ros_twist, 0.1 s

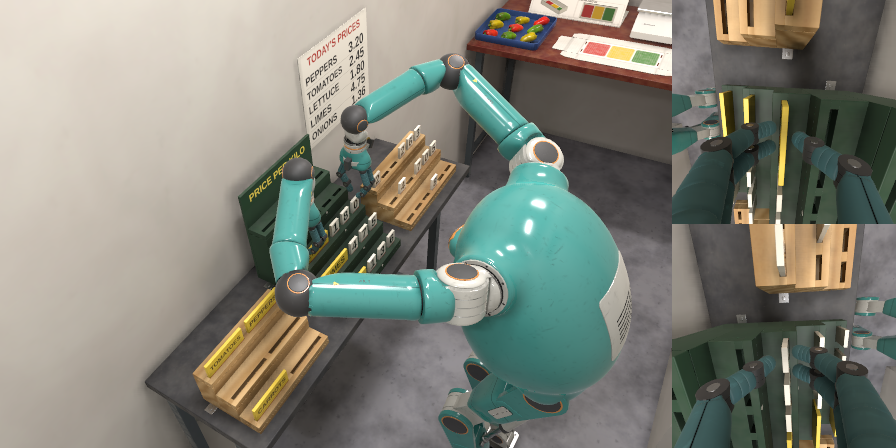R 508 -72 180, 5 -1 -100, -100 0 -5, 17, tips 0 -18 146, 12 17 147, -12 16 146. L 509 171 177, 3 -1 -100, 100 0 3, 16, tips 0 17 145, 12 -16 147, -12 -16 146. Base. Camera -150 945 1191, 43 -59 -68, -85 -53 -7

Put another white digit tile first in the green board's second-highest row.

right_twist: {linear: {x: -0.005, y: -0.201, z: 0.038}, angular: {x: -0.03, y: -0.23, z: 0.01}}
right_gripper: {position: 0.018}
right_thumb: {thumb_x: 0.000, thumb_y: 0.000, thumb_z: 0.000}
right_index: {index_x: 0.000, index_y: 0.000, index_z: 0.000}
right_middle: {middle_x: 0.000, middle_y: 0.000, middle_z: 0.000}
left_twist: {linear: {x: 0.002, y: 0.218, z: 0.036}, angular: {x: 0.03, y: -0.16, z: 0.00}}
left_gripper: {position: 0.018}
left_thumb: {thumb_x: 0.000, thumb_y: 0.000, thumb_z: 0.000}
left_index: {index_x: 0.000, index_y: 0.000, index_z: 0.000}
left_middle: {middle_x: 0.000, middle_y: 0.000, middle_z: 0.000}
cmd_vel: {linear: {x: 0.000, y: 0.000}, angular: {z: 0.00}}
